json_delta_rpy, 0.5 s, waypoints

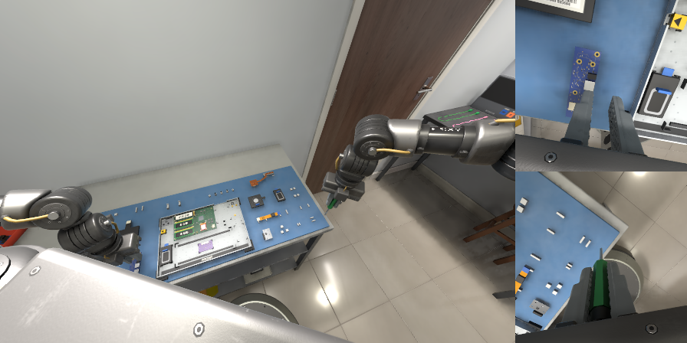R 506 -159 167, 0 0 -100, -15 -99 0, 16. L 190 456 79, 0 0 -100, 52 -85 0, 19. Base. Head 14 48. Camera 126 19 692, 65 16 -74, 24 -97 0

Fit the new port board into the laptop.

{"right": {"position": {"x": 0.3, "y": -0.1, "z": 0.0}, "grip": 0.00}, "left": {"position": {"x": -18.1, "y": 7.6, "z": -29.3}, "rotation": {"roll": 0.0, "pitch": 0.0, "yaw": 0.3}}, "head": {"pan": -0.1, "tilt": 0.0}}
